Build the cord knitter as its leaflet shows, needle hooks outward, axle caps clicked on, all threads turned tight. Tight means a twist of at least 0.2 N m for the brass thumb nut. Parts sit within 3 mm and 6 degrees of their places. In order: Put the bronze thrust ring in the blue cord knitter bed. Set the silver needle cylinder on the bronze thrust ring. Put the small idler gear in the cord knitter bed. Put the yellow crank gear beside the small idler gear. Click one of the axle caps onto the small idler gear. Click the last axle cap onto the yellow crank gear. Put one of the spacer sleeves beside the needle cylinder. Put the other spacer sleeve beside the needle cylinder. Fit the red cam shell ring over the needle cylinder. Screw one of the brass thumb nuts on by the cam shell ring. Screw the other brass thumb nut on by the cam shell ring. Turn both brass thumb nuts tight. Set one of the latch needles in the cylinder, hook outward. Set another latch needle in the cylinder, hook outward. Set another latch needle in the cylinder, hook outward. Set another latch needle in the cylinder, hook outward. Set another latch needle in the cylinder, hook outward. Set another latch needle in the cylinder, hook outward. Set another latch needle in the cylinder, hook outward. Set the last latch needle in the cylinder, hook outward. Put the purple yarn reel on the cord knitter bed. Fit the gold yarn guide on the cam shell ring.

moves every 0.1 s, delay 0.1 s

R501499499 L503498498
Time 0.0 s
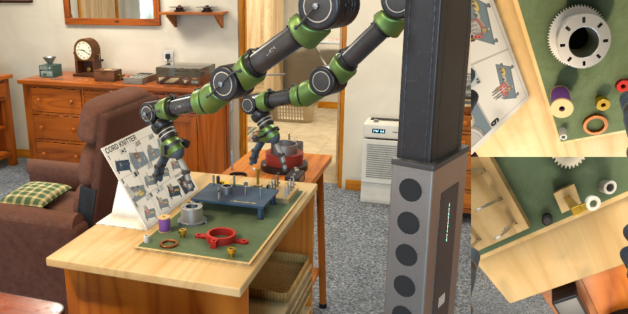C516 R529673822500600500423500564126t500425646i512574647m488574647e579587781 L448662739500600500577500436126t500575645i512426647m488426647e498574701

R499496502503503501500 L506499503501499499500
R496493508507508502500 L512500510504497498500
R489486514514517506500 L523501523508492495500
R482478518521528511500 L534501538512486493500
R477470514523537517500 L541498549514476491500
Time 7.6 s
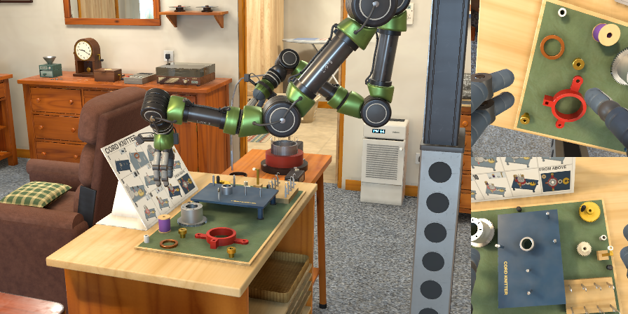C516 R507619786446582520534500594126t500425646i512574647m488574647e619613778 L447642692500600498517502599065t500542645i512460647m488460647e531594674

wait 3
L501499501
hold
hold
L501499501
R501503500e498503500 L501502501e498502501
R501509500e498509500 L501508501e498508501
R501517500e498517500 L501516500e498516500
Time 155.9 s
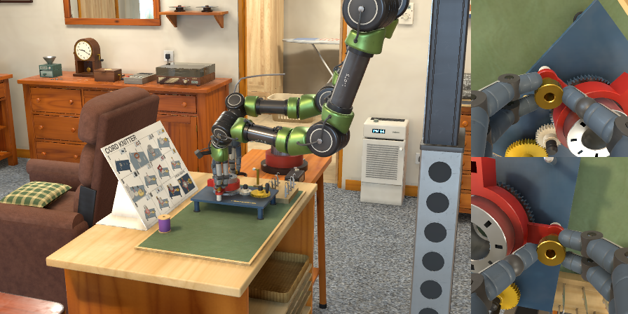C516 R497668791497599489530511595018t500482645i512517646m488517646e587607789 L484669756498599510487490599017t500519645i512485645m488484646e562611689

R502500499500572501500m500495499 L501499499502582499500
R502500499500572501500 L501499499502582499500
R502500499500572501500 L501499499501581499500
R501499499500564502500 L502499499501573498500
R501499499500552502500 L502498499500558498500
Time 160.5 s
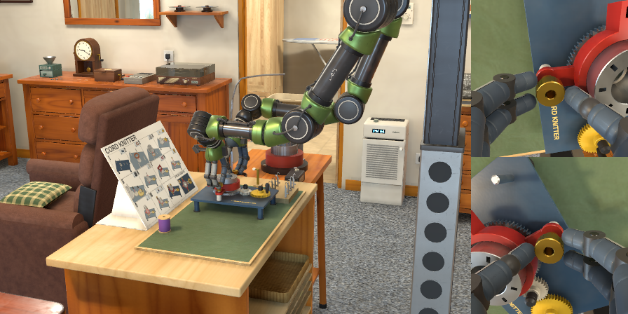C516 R497668791494599491555511583024t500478645i512520647m488520647e591609787 L484668755504599510532489594025t500522645i512480646m488481647e555608692

R500501499498422500500t500501501i500497500m500496500 L502501500502424501500t500501500i500502500m500503500
R500501499498433500500t500503501i500495500m500494500 L502501501502435501500i500505500m500505500
R501500498499448499500t500504500m500494499 L501500501502450502500m500505500
R502498499499474499500t500501499i500499499m500498499 L501499501502475502500i500502500m500501500
R501498499500499499500t500504498i500497498m500496498 L501499501501499501500t500496499i500501499m500503499
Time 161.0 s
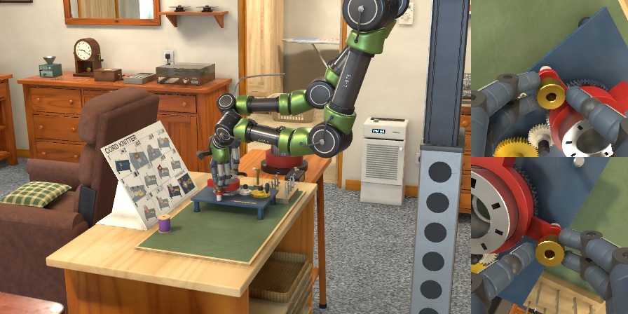C516 R497669791502599488475512596020t500480646i512517647m488517647e573598792 L484669755495599510452489587022t500523645i512484646m488484647e568613687

R501499499500527500500t500508497i500493497m500493497 L502500500500527500500t500491497i500504498m500507497
R501499499500551500500t500507498i500494498 L501499500499549500500t500489497i500506498m500509497
R502499499500567501500 L501499500500565500500i500506498m500508497
R502499499500575501500 L500498500501573500500i500506498
R502499499499577501500 L500499500502576500500
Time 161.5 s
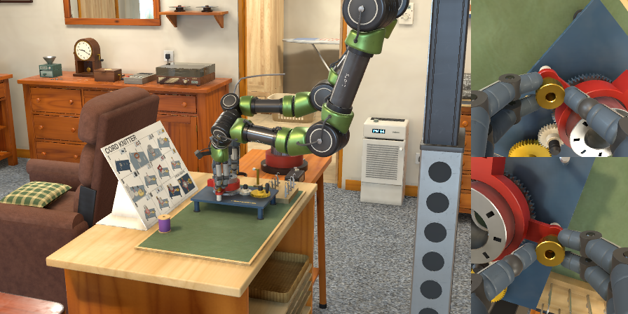C516 R497669791498599489516511598018t500481645i512516646m488516646e586606789 L484669756499599510489490599018t500520645i512485646m488486646e560610690

R501499499499578501500t500507498i500495499m500493498 L500499500502577500500
R501498499499576501500t500509497i500494498m500492497 L501498500501575499500
R501499499500573501500i500493498 L501498500501572499500
R501498498500564502500m500492497 L502498500500563499500
R500498499500552502500 L502498500500551499500
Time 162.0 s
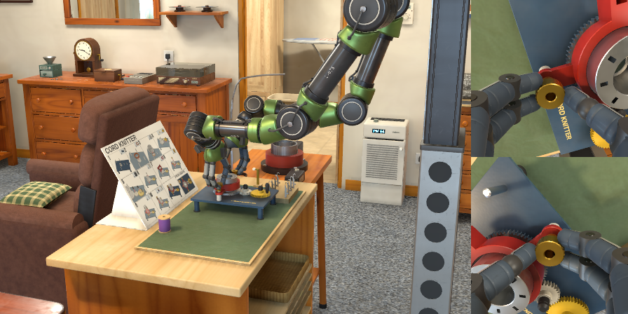C516 R497669791491599495587510548018t500481645i512516646m488516646e602613783 L484669756508599508571489570018t500520645i512485646m488486646e542600698

R500498499500531503500t500505499i500497499m500496499 L503498500500531499500t500495499i500503499m500503499
R500498499500507502500t500499500i500501500m500499500 L503498499500508499500t500501500i500501500m500501500
R501498499500482501500t500498500i500501500m500501500 L502497499500482500500t500502500i500499500m500499500
R501496500500459500500t500497500i500502500m500502500 L502496499500459500500i500499500m500499500
R501495500500442500500 L502496499500442500500t500501500
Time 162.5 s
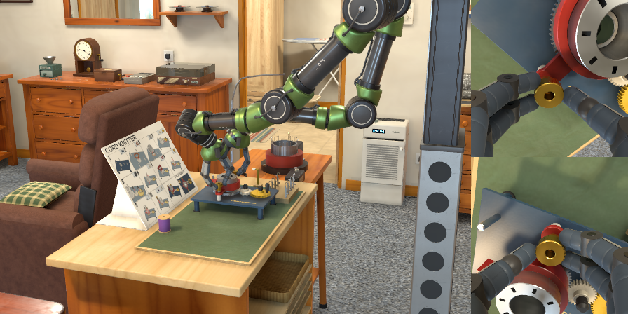C516 R497669791488599499599512512021t500480645i512517646m488517647e607614780 L484669756511599505592488538021t500521645i512484646m488484647e535593704

R500495500500431500500 L502496499501431500500
R499496499499425501500 L502496499501426500500
R499497499499422501500 L503497500501424500500t500499500
R499498499498421501500t500501500i500501500m500502500 L502498500502423500500
R499500500498421500500i500502500 L502500500502423501500
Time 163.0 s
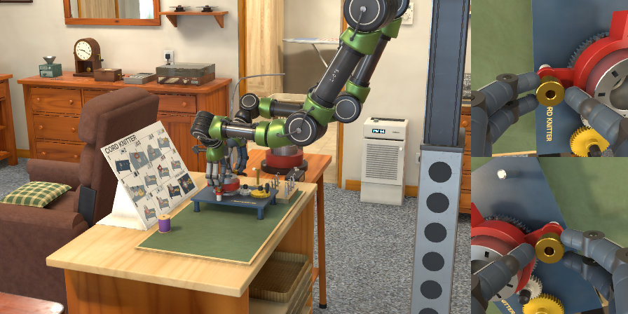C516 R497668791495599491547510588024t500478645i512519646m488519647e589608788 L484668755503599510522490597022t500522645i512483646m488483647e557609691

R500501499498426500500t500504500i500495500m500494499 L502501500502429501500t500501501i500501501
R501500499499440499500i500495500m500494499 L501501500502442501500t500498500i500502500m500503499
R502499498499460499500t500499500m500495500 L501500501502462501500t500494498i500504498m500506498
R502498499499487499500t500502499i500499499m500499499 L501499501502487501500t500490496i500507497m500508497
R502499499500513500500t500506498i500496498m500496498 L501499500501513501500t500491497m500508497
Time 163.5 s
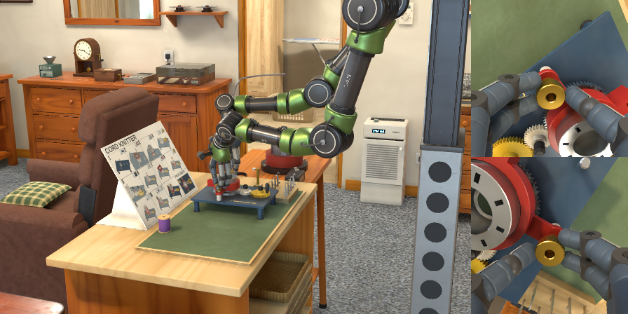C516 R497669791504599489467512594021t500479645i512517647m488516647e571597792 L484669756494599510446489583019t500521645i512485646m488484646e569614687

R501500499500540500500t500510497i500493497m500493497 L501499500500539501500m500509497
R501499499500559500500i500492497m500492497 L501499500500558501500t500495499i500503499m500507498
R502499499500571500500t500506498i500495498m500494498 L501498500500570500500m500506499
R502499499499576501500m500493498 L501498500501575500500
R502499499499578501500t500508498i500494499 L501499501501577499500
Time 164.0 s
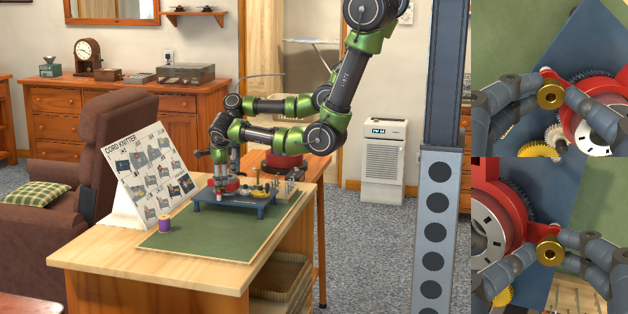C516 R497669791499599489515511598018t500481645i512516646m488516646e583605790 L484669755499599511490489599018t500521645i512486645m488485646e562611689

R502499499499578501500t500509497i500493498m500492497 L501499500502576499500t500493498i500504499m500506498
R502499499500575501500 L502498500501573499500i500503499
R501499499500570501500 L502498500501568499500t500495499m500505498
R501498498500558502500m500492498 L503498500500557499500
R500498498500544503500 L503498500500544499500t500494498
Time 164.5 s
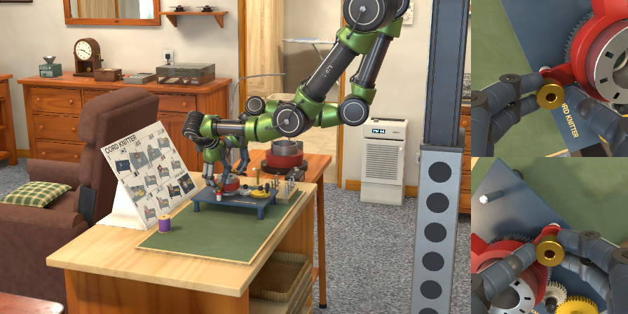C516 R497669791490599496594510531018t500481645i512515646m488516646e605614781 L484669756509599507582489557018t500521645i512486645m488485646e537596702

R500498499501527502500 L503498499500528499500
Rt500507498i500495498m500493498 Lt500494498i500504499m500507498
R500498499501506501500t500505498i500496498m500494498 Lt500493498i500505499m500509497
Rt500506498 Li500507498
Rt500507498i500494498m500493497
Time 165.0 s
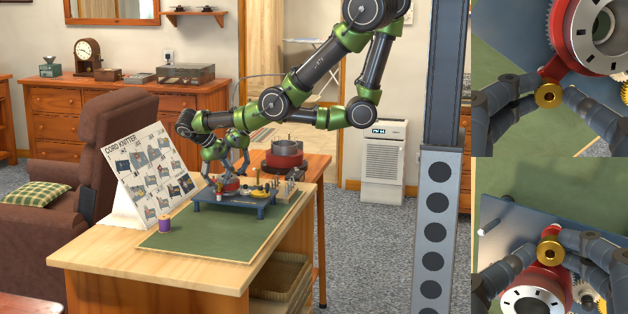C516 R497669791488599500599512501018t500481645i512516646m488517647e607615780 L484669756512599504595488528018t500519645i512484646m488484646e532590707

Rt500508497i500493498m500492497 Lm500510497
R501499499500499500500t500506498i500494498m500493498 L502499499500498500500t500495498i500505498m500508497
R501499499500491500500t500502499i500498499m500498499 L502499499500491500500t500498499i500502499m500503499
R501499500500481500500t500499500i500501500m500501500 L502499498500480500500t500501500i500499500m500499500
R502497500500464499500t500498500i500502500m500502500 L502497498500463500500t500502500i500498500m500498500
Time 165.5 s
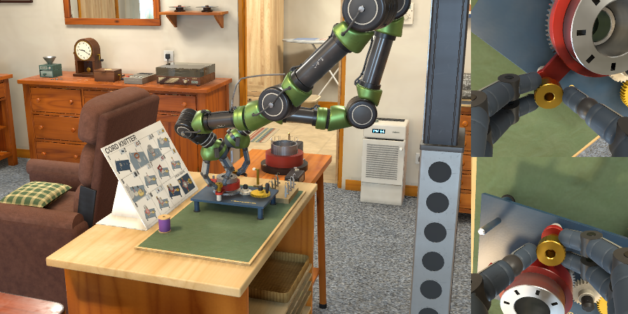C516 R497669791488599500599512504019t500481645i512517646m488517646e607615780 L484669756512599504594488531019t500520645i512484646m488483647e533590706

R502496500500448500500t500498500 L502496498500448500500i500498500
R501495500500435500500 L502496498500435500500
R500496499499427501500 L502496499501428500500
R499497500499423501500 L502497500501424500500
R499497500498421501500 L502497500501423500500
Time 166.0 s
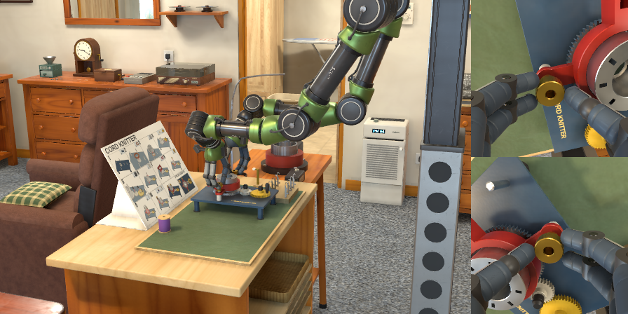C516 R497668791493599493571510569023t500478645i512519646m488519646e600612784 L484668756506599509550489586023t500522645i512482646m488482647e546603696

R499499500498421501500 L502499500501423501500
R499500499498422500500t500501501i500498500m500498500 L502501500502424501500t500502501i500501501m500503500
R500501499499433500500t500503501i500496500m500495500 L502501500502435502500i500504501m500505500
R501499498499448499500 L501500501502450502500m500504500
R502499498499474499500t500501500i500501500m500499500 L501499501502475502500t500497499i500502499m500502499
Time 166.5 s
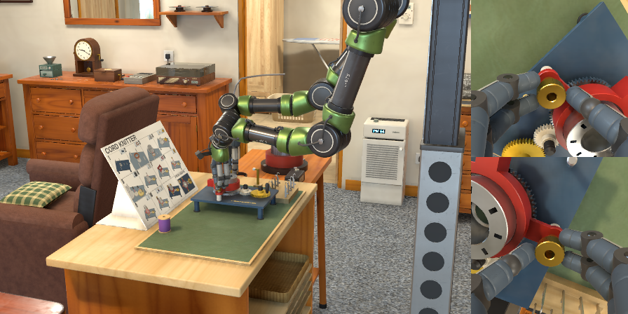C516 R497669791502599489481511597020t500479646i512517646m488517647e576601791 L484669755496599510457489590022t500524646i512484647m488484647e566613688

R501498499499499499500t500504498i500498499m500498499 L501499501501499501500t500493498i500503498m500504498
R501499499500528500500t500507497i500494498m500495498 L501500500500527500500t500489497i500506497m500508497
R501500500501551500500t500509496i500490497m500491497 L501499500500550500500t500493498i500504498m500506498
R502500499501567501500t500507497i500492497m500492497 L501499500500565500500
R502499499500574501500t500506498i500494498m500493498 L501499500501573500500t500493498i500504499m500506498
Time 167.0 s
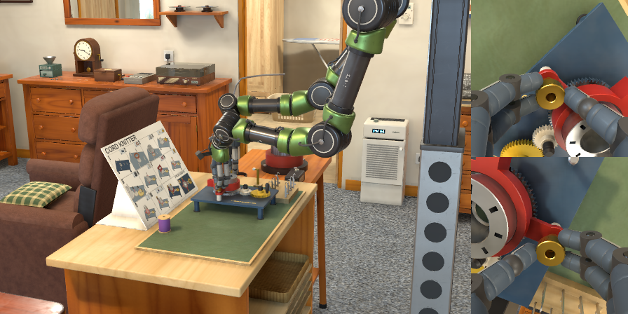C516 R497669791501599489496511599018t500481645i512516646m488516646e576600791 L484669756497599510471489595018t500521645i512485646m488485646e567613687

R502499499499577501500t500508498 L501499500502576500500i500505499
R502499499499578501500t500509497i500493498 L501498500502577499500m500505498
R501499499499576501500t500510497m500492497 L501498501501575499500t500494499i500504499
R501499499500574502500 L501498500501572499500
R501499499500565502500 L502498500500563499500t500494498
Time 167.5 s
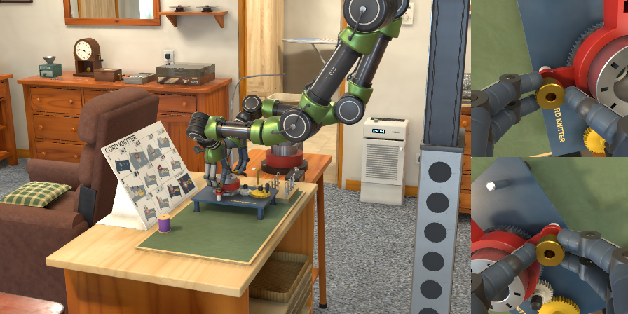C516 R497669791492599494587510548017t500481645i512516646m488515646e601613783 L484669756508599508571489570018t500521645i512485646m488485646e542600698

R501498499500552503500 L503498500500551499500
R500498499t500505499i500496499m500496499 Lt500497499i500502499m500502499
R500498499500507502500t500500499i500501500m500500501 L503498499500508499500t500501500i500501500m500501500
R501498499500482501500t500498500i500501500m500501500 L502498499500482499500t500502500i500499500m500499500
R501497500500459500500t500498500i500502500m500501500 L502496499500459500500t500503501i500499500m500499500
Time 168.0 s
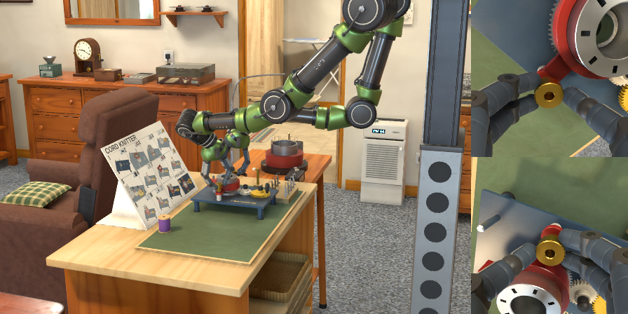C516 R497669791488599499599512509020t500480645i512517646m488517647e607614780 L484669756511599504593488535020t500521645i512483647m488484647e534592705

R501496500500442500500m500501499 L502496499500442500500t500502500
R500495500500431501500 L502496499500431500500t500500501
R499496499499425501500 L502496499501426500500t500498500
R499496499499422501500 L502497500501424500500i500498500m500498500
R499498500499421501500 L502498500502423500500t500499500i500497500m500497500
